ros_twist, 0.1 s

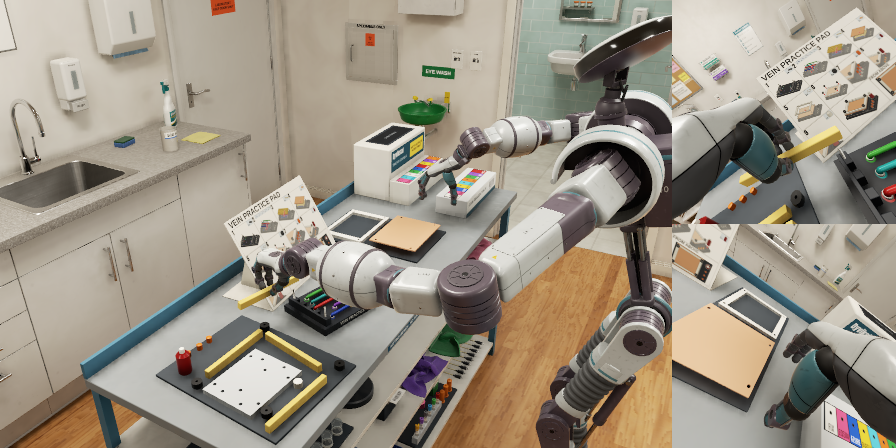R 632 -272 131, 0 0 -100, 100 -1 0, 100, tips 22 -2 153, 30 119 155, 6 119 154. L 802 525 136, 33 -9 -94, -92 20 -34, 11, tips 21 -41 153, 34 -71 155, 9 -73 154. Base. Camera -118 1633 1023, 48 -76 -44, -85 -52 -3

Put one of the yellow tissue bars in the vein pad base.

right_twist: {linear: {x: 0.000, y: 0.000, z: 0.000}, angular: {x: 0.00, y: 0.00, z: 0.00}}
right_gripper: {position: 0.100}
right_thumb: {thumb_x: 0.000, thumb_y: 0.000, thumb_z: 0.000}
right_index: {index_x: 0.000, index_y: 0.000, index_z: 0.000}
right_middle: {middle_x: 0.000, middle_y: 0.000, middle_z: 0.000}
left_twist: {linear: {x: -0.083, y: -0.220, z: 0.001}, angular: {x: -0.06, y: -0.12, z: -0.03}}
left_gripper: {position: 0.000}
left_thumb: {thumb_x: 0.000, thumb_y: 0.000, thumb_z: 0.000}
left_index: {index_x: 0.000, index_y: 0.000, index_z: 0.000}
left_middle: {middle_x: 0.000, middle_y: 0.000, middle_z: 0.000}
cmd_vel: {linear: {x: 0.000, y: 0.000}, angular: {z: 0.00}}
